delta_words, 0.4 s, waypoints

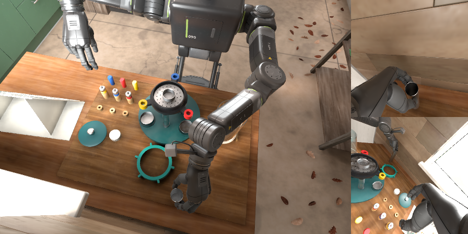R -266 474 460, 0 100 0, 9 0 -100, 61, tips 15 9 125, 23 85 126, 6 85 126, -10 40 66, -21 39 59. L 16 606 43, -45 88 -15, -31 0 95, 32, tips 15 -21 124, 24 -68 126, 6 -68 125, -10 -40 65, -21 -39 59. Base. Camera 755, 1 89 45, 100 -1 0

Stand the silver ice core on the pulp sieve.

R right 0t500500500i500500500m500500500r500500499l500500500 L left 3 up 75 away 33 cw 10 close 16t502485497i499508498m500505498r500500496l501500496
